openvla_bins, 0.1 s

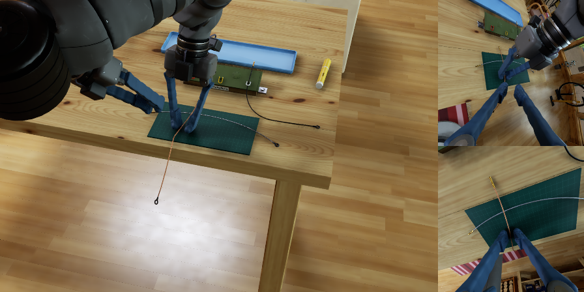R -75 -48 1239, -13 87 48, 93 28 -25, 14. L -132 -84 1151, 66 36 66, 72 -6 -69, 16. Camera 1582, 5 -76 -64

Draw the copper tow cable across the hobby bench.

128 128 128 128 128 128 18 128 128 128 128 128 128 33
